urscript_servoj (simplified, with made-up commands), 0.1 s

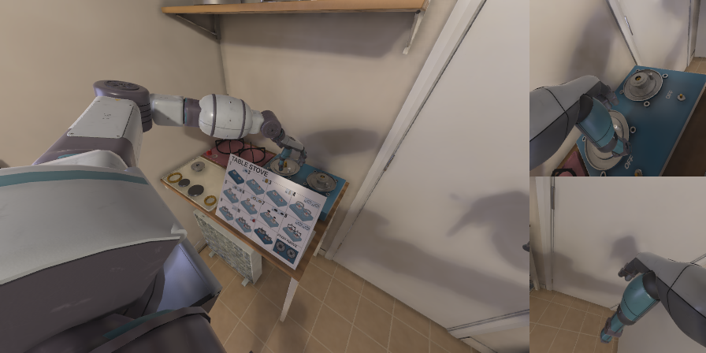R joints 87 64 -82 115 -126 67 -123, 672 -287 245, 0 0 -100, 100 0 0, 119, tips 21 -14 152, 30 130 154, 6 130 155. L joints 100 75 -109 101 81 -37 10, 663 444 158, -1 0 -100, -94 35 1, 89, tips 21 -3 153, 30 -112 155, 5 -112 155. Torso joints 562. Base. Head 45 42. Camera 96 59 689, 53 53 -67, 71 -71 0
right: servoj([1.5104, 1.1163, -1.4259, 2.0021, -2.1952, 1.1770, -2.1550])
right: rq_move(0)
right: set_thumb([0.021, -0.014, 0.152])
right: set_index([0.030, 0.130, 0.154])
right: set_middle([0.006, 0.130, 0.155])
left: servoj([1.7540, 1.3014, -1.9001, 1.7655, 1.4148, -0.6474, 0.1800])
left: rq_move(65)
left: set_thumb([0.021, -0.003, 0.153])
left: set_index([0.030, -0.112, 0.155])
left: set_middle([0.005, -0.112, 0.155])
set_torso([0.562])
set_base([0.000, 0.000, 0.0000])
set_head([0.7854, 0.7338])

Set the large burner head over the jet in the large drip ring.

right: servoj([1.5110, 1.1154, -1.4260, 2.0021, -2.1955, 1.1787, -2.1547])
left: servoj([1.7390, 1.3960, -1.8833, 1.7785, 1.4201, -0.6508, 0.1582])
left: set_index([0.030, -0.112, 0.154])
set_base([0.000, 0.000, -0.0003])
